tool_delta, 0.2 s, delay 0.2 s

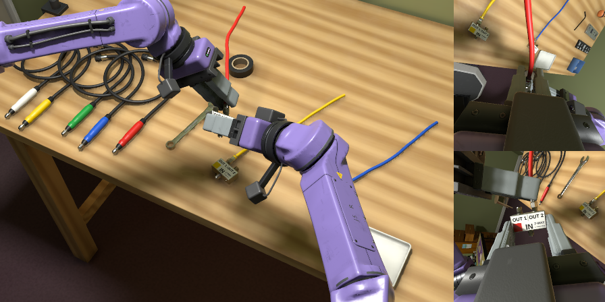R -67 811 681, -67 41 61, 66 71 25, 54. L -66 804 739, 54 84 -8, 81 -54 -25, 17. Camera 1865, -6 79 61, 100 8 0

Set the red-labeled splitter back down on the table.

R500500499500500500490 L491503502554502481500
